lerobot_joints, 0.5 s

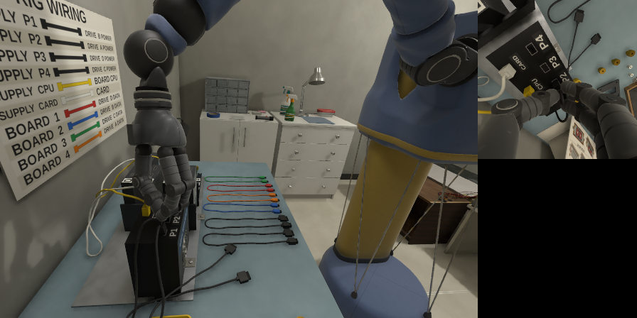R joints 154 49 120 84 23 38 67, 454 -1005 978, 26 7 -96, 52 83 20, 1, tips 0 -8 175, 15 14 178, -15 16 176. Torso joints 685. Base. Camera 787 -902 1231, -91 9 -41, 7 100 7
{"j1.pos": 154.3, "j2.pos": 48.8, "j3.pos": 120.2, "j4.pos": 84.5, "j5.pos": 22.7, "j6.pos": 38.2, "j7.pos": 67.3, "grip.pos": 1, "thumb_x.pos": 0.0, "thumb_y.pos": -8.2, "thumb_z.pos": 174.7, "index_x.pos": 15.2, "index_y.pos": 14.3, "index_z.pos": 178.1, "middle_x.pos": -15.2, "middle_y.pos": 16.4, "middle_z.pos": 175.8, "t1.pos": 684.6, "forward.pos": 0.0, "left.pos": 0.0, "turn_left.pos": 0.0}

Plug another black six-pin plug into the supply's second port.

{"j1.pos": 153.7, "j2.pos": 49.2, "j3.pos": 120.7, "j4.pos": 84.3, "j5.pos": 22.4, "j6.pos": 37.7, "j7.pos": 67.3, "grip.pos": 0, "thumb_x.pos": 0.0, "thumb_y.pos": 0.2, "thumb_z.pos": 171.4, "index_x.pos": 15.2, "index_y.pos": 2.0, "index_z.pos": 173.7, "middle_x.pos": -15.2, "middle_y.pos": 11.3, "middle_z.pos": 175.0, "t1.pos": 683.8, "forward.pos": 0.0, "left.pos": -0.1, "turn_left.pos": 0.0}
